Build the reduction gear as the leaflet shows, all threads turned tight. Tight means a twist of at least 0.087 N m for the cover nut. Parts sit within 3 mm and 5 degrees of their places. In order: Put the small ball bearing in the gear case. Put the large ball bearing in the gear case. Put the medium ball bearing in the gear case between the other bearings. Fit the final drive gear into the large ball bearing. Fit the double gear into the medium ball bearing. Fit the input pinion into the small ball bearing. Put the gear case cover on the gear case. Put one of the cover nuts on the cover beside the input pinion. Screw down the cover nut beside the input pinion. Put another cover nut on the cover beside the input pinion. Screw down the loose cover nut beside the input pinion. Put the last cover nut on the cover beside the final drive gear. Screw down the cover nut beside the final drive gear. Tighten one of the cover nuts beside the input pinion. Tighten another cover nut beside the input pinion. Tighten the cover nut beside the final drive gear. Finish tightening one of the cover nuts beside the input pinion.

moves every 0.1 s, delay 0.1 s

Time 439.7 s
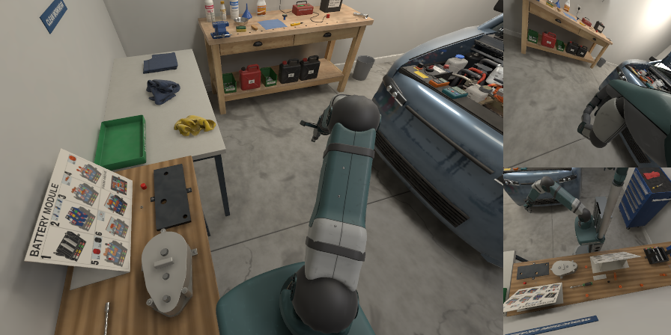C550 R568681441486598510546498589000t518538606i519550608m507543568e547576341 E483550

hold
E501500
E515502
E542507
E577513
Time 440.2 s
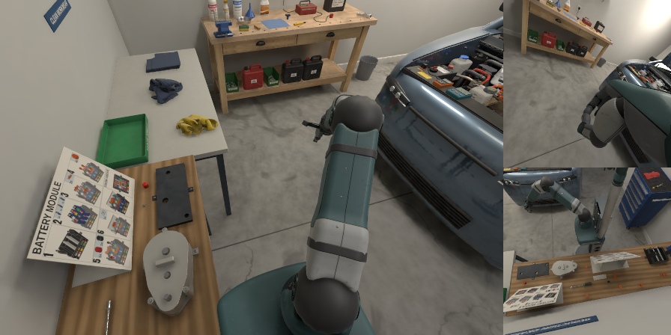C550 R574681439486598510549498587000t518538606i519550608m507543568e550576340 E484550

E609518
E632522
E640523
E633523
E612519
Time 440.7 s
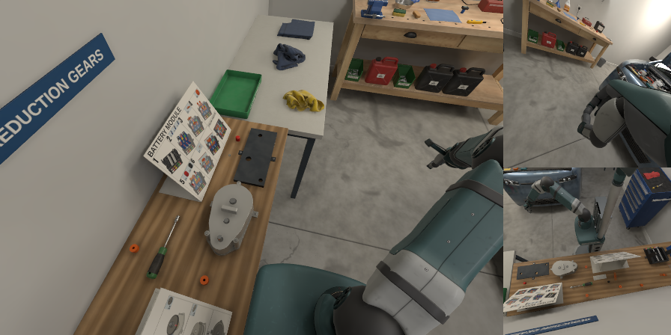C556 R678679360494598516589498545000t518538606i519550608m507543568e603574291 E519556

E578513
hold
hold
hold
hold
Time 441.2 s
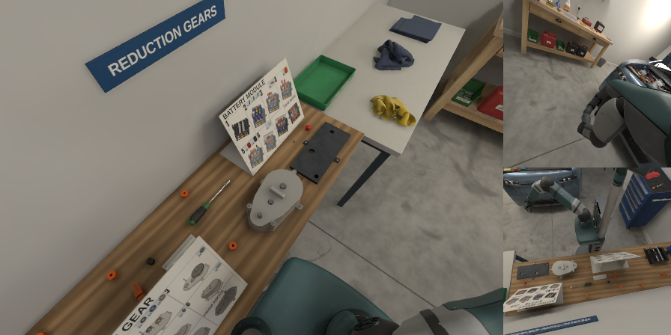C559 R711677293500598517599498513000t518538606i519550608m507543568e617573253 E538559

hold
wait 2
R491501506500498500500t500501500i500500499m500500501
R481502513499496500500t500498501i500505500m500500502
R471503522499494500500t500494501i499510500m500499504
R463504528499492500500t500493502i499511500m500499504
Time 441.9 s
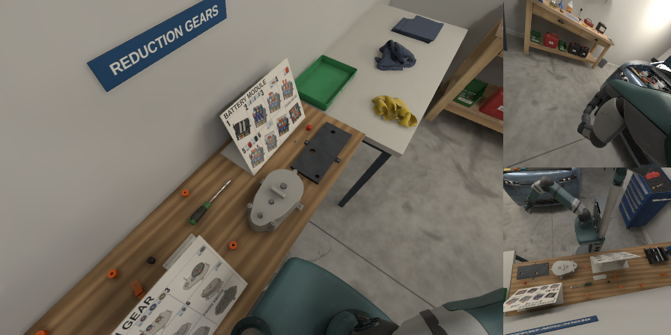C559 R707678295500599517599498515000t518538606i519552607m507543568e616571254 E538559

R458505531499491499500t500494501m499500505
R455505533499490499500t500497500i499504500
R454505534499489500500
R454505534498489500500
R454505534499489500500
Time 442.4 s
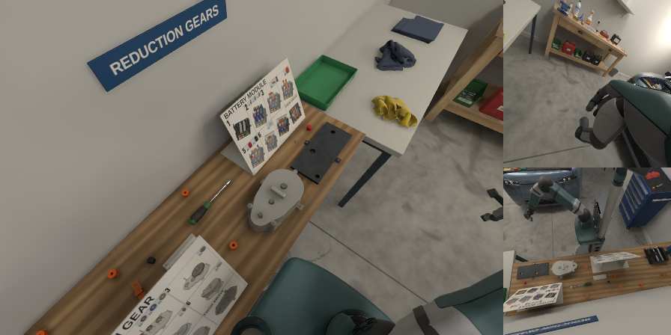C559 R686680310498599515595497531007t518531607i518563608m506543574e608565261 E538559

R453505534499489500500
R453505534499488500500
R453505535499488500500
R453506535499488500500
R453506534499488500500
